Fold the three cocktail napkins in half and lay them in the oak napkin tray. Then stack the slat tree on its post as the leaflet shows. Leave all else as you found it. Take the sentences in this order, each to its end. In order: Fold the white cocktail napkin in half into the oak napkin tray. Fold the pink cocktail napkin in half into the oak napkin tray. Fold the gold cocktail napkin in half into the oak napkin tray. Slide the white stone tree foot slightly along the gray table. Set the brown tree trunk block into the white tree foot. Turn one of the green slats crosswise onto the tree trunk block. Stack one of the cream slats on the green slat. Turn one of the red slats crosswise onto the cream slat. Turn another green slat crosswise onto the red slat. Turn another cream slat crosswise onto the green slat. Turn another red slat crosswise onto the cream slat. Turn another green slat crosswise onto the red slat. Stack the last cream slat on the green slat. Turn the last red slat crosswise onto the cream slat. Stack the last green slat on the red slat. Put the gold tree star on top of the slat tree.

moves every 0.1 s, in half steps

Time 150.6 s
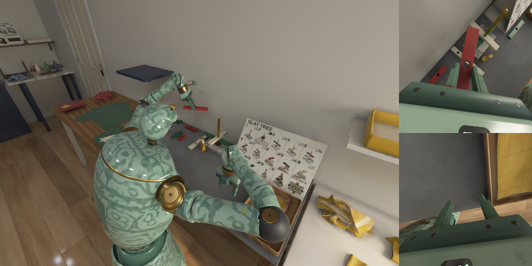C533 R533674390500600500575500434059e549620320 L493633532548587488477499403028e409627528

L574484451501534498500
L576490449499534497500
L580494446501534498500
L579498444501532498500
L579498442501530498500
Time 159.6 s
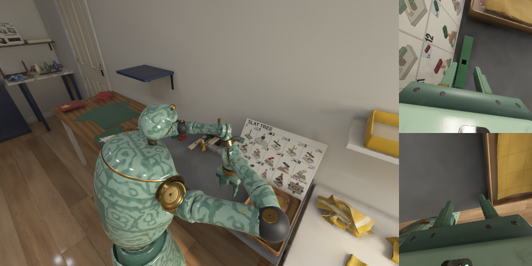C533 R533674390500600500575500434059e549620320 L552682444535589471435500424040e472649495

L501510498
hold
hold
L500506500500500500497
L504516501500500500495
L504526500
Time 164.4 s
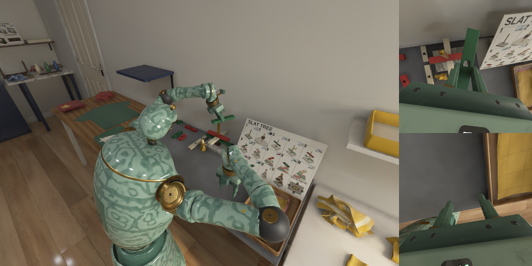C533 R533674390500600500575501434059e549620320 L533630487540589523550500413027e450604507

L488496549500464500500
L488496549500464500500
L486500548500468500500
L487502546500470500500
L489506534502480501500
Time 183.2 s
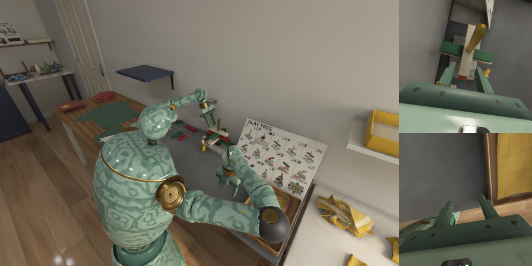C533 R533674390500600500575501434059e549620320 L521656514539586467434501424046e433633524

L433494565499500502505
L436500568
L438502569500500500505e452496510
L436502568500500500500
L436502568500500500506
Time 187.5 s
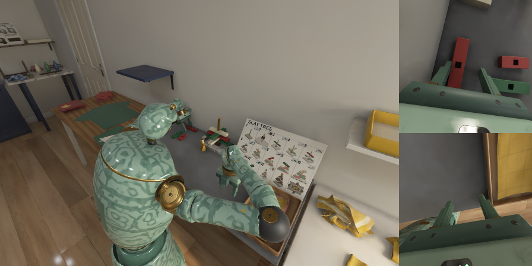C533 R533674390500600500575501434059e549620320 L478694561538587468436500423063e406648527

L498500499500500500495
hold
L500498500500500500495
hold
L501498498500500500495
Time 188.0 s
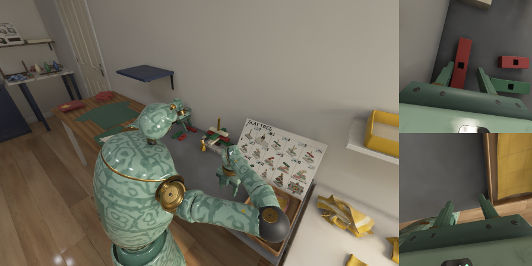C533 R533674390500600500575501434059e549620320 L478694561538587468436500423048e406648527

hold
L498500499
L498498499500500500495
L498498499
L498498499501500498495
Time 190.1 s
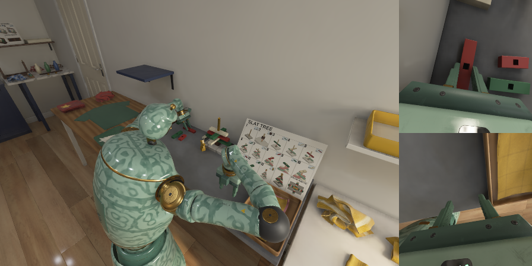C533 R533674390500600500575501434059e549620320 L478694561539587468436500423028e405648527

L499480497
L496456494
L496430488500498500500
L496414482500494500500
L507410470500484500500
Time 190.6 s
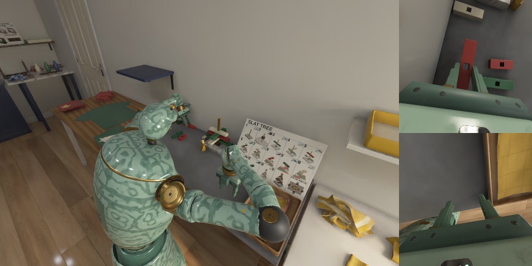C533 R533674390500600500575500434059e549620320 L478681559539587470438501421028e402643528

L518416462497474501500
L527428457497468501500
L531438458498466499500
L531444456500466500500
L533446457500466500500
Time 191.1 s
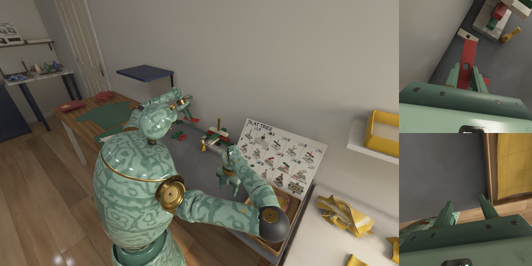C533 R533674390500600500575500434059e549620320 L484663548546587482463500407028e397637527

L535448458500466500500
L535448458498464499500
L535446458498464499500
L535442458501466498500
L535442458500466500500e530458499
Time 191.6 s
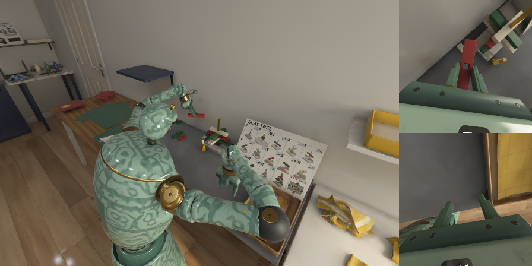C533 R533674390500600500575500434059e549620320 L494649537550587497494500400028e401631528

L537444458500464500500
L537448458500464500500
L537452458500466500500
L539456457500466500500
L542462456501464498500
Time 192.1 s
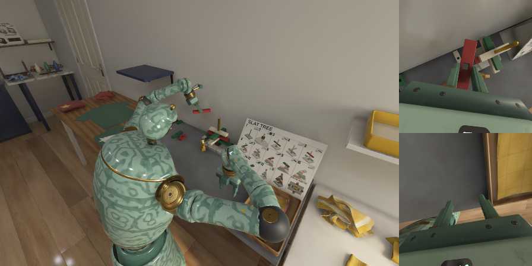C533 R533674390500600500575500434059e549620320 L504635526548587513526500404028e413619526

L544470457501464498500
L546478455500464500500
L551486455500464500500
L553490454501464498500
L554494452501466498500
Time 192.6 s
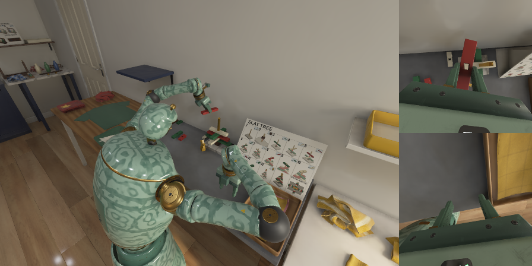C533 R533674390500600500575500434059e549620320 L517631515541587528557500418028e429607519

L557496449501466498500
L554500452501472498500
L545502459501478498500
L529506474501486498500
L516506485500492500500
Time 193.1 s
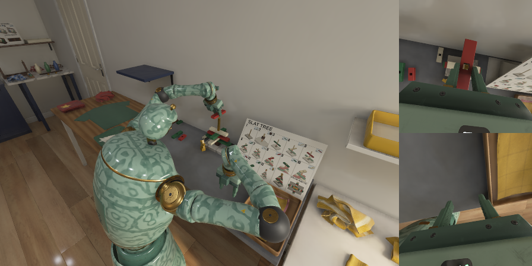C533 R533674390500600500575500434059e549620320 L530631504534586538574500433028e445600508

L507504494500498500500
hold
L498498499
hold
hold
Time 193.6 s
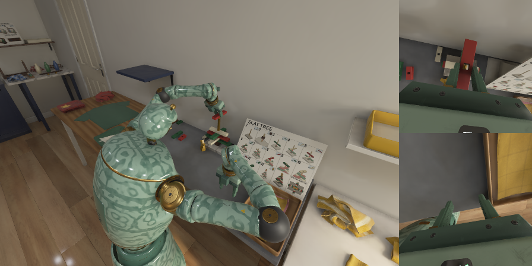C533 R533674390500600500575501434059e549620320 L531632503534586538575500434028e446600507

L498502499
L496506499
L496508499
L498508499
L498510499
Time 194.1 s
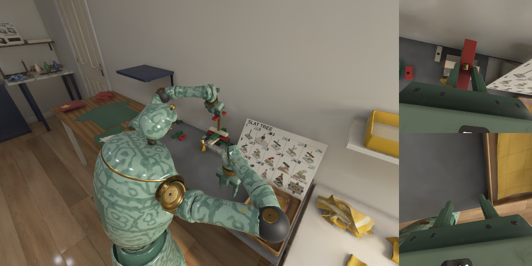C533 R533674390500600500575501434059e549620320 L531634503534586538575500434028e446601508

L498510499
L498510499
L500510500
L500510500
L498510499
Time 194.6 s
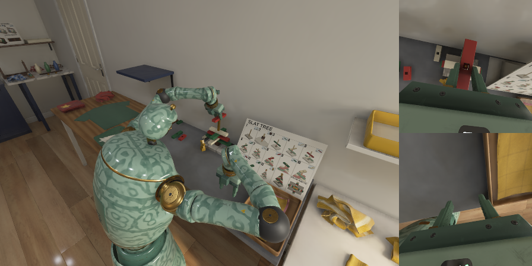C533 R533674390500600500575501434059e549620320 L531637503534586538575500434028e446602509

L499508497
L499506497
L498504499
hold
hold
hold
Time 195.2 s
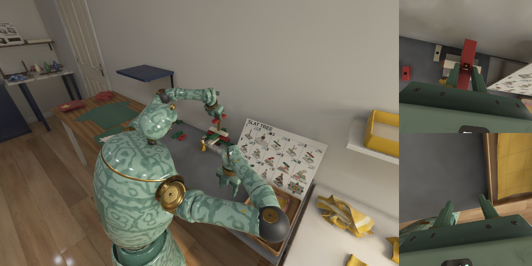C533 R533674390500600500575501434059e549620320 L531638503534586538575500434028e446603509

L498504499
L498512499
L498520499
L499526497
L498528499
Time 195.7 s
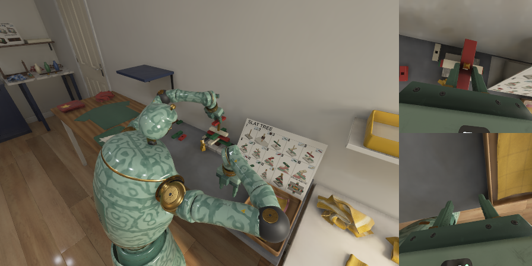C533 R533674390500600500575501434059e549620320 L531643503534586538575500434028e446605510

L498528499
L498530499
L499530497
L501528498
L498528499
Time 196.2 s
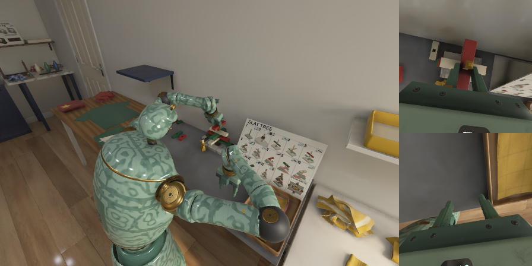C533 R533674390500600500575501434059e549620320 L531651503534586538575500434028e446609512

L498528499
L498526499
L498522499
L498518499
L498512499
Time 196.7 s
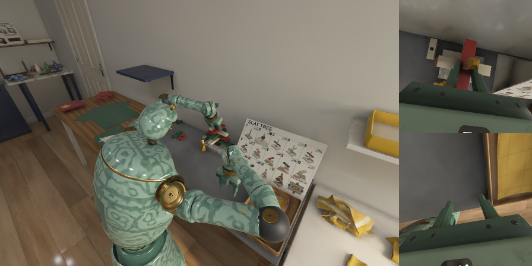C533 R533674390500600500575501434059e549620320 L531658503534586538575500434028e447612513

L498508499
hold
hold
hold
L501498498500500500514
hold
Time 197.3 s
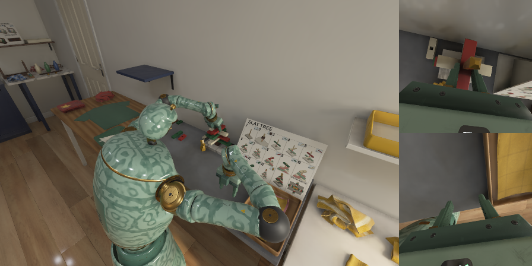C533 R533674390500600500575501434059e549620320 L531658503534586538575500434036e447613513

L498498499
hold
hold
hold
L494482493
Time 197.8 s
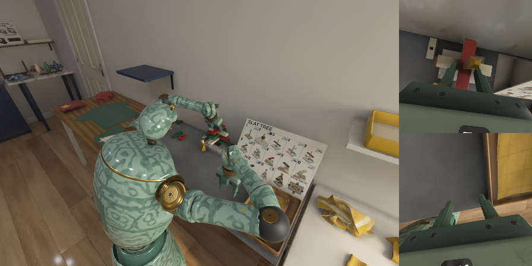C533 R533674390500600500575501434059e549620320 L530658503533586538575500434042e447613513

L484466486
L463460478
L442468478
L423482495
L413496515497498501500
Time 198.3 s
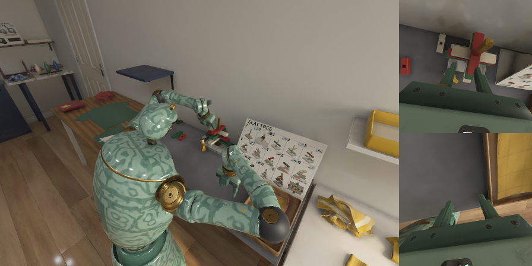C533 R533674390500600500575501434059e549620320 L517651500534586538575500434042e438606515

L412502529
L412504536499498502497
L414504541499498502497
L417508546
L420516549499498502500
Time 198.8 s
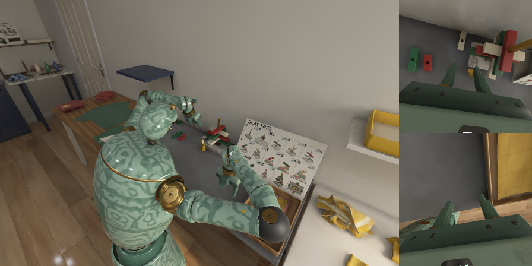C533 R533674390500600501575501434059e549620319 L495653510534586538576499435039e415610523

L422520550501496503500
L422526548
L424530549
L426534549500498500500
L429538548
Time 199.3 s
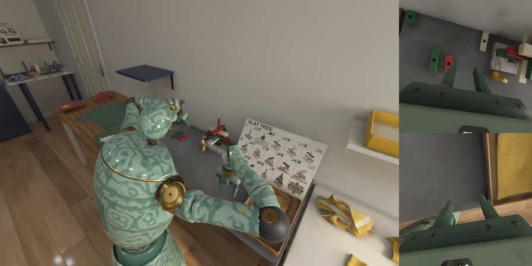C533 R533674390500600501575501434059e549620319 L475660523533586538577499436039e392622525

L431540547499498502500
L434544546499496502500
L438550545
L443554545
L451558539
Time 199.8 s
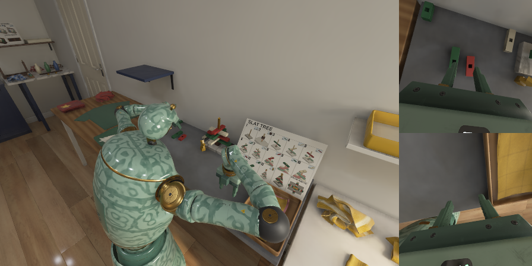C533 R533674390500600500575501434059e549620319 L459674535531587539578500437039e372634519

L460560532
L473550522
L482534513
L492518505
hold
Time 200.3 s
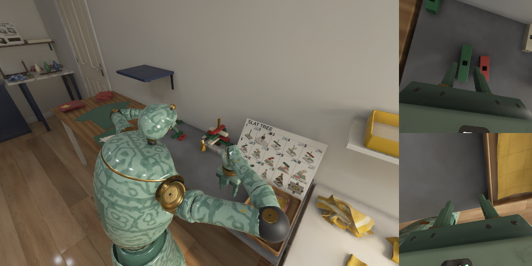C533 R533674390500600500575501434059e549620320 L454684540531587539578500437039e365638515

hold
hold
L501504503500498500500
L504512506
L507522509500496500500
L509528510500494500500
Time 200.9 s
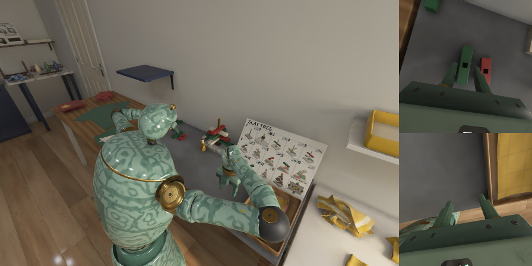C533 R533674390500600500575500434059e549620320 L455687541530587539579500439039e366638516

L506528507
L501524503
L500520500
L498516499
L500512500
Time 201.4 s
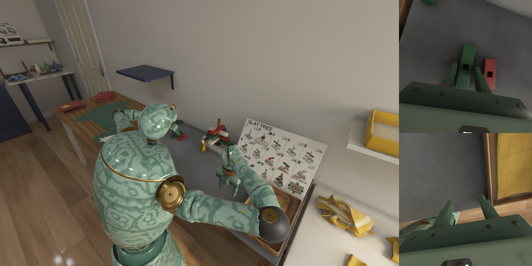C533 R533674390500600500575500434059e549620320 L456693542530587540580500440039e368638517

L500506500
hold
L498500499
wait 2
L501498498500500500495
hold
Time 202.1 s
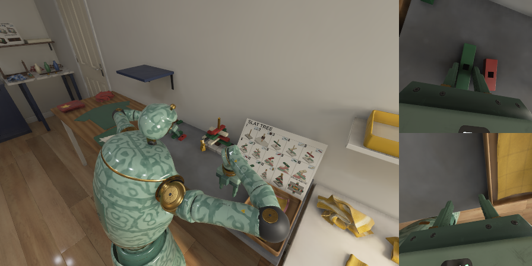C533 R533674390500600500575501434059e549620320 L456694542530587540580500440034e368638517

L498498499501500498495
L498500499
L498500499500500500495
hold
L500500500500500500495
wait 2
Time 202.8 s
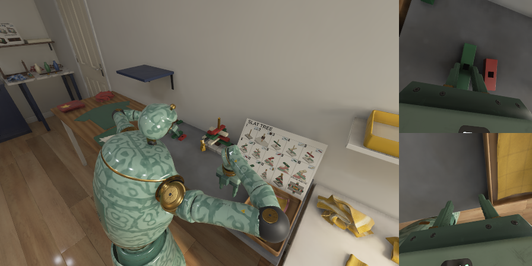C533 R533674390500600500575501434059e549620320 L456694542530587540580500440028e367639517

L500480500
L501456498
L503430497500502500500
L508414496500508500500
L521414495500518500500
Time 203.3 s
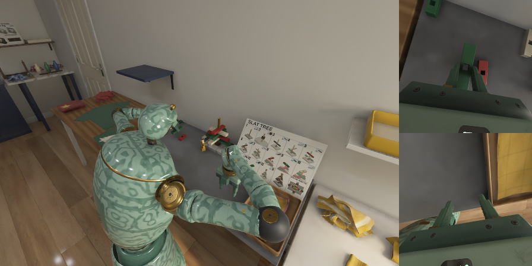C533 R533674390500600500575500434059e549620320 L457681542531587539579499438028e367637516

L533424491500528500500
L541440487502534501500
L542452486502536501500
L542460486500534500500
L542464486499534497500e524480511
